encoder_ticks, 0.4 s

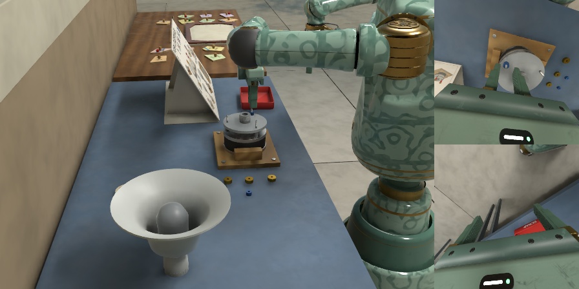R joints 39 91 -44 121 112 -93 59, 353 -434 136, 0 0 -100, 0 100 0, 110. L joints 96 9 -98 89 118 -98 137, 455 -18 141, -1 0 -100, -43 90 1, 28. Torso joints 311. Base. Camera 86 1215 688, 32 -82 -47, -93 -36 -1
2490,3080,1545,3423,3319,985,2717,110,3136,2145,935,3064,3391,928,3603,28,311,0,0,2048

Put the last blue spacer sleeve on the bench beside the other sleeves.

2490,3081,1544,3423,3319,986,2715,110,3097,2143,924,3051,3338,958,3586,28,311,0,0,2048
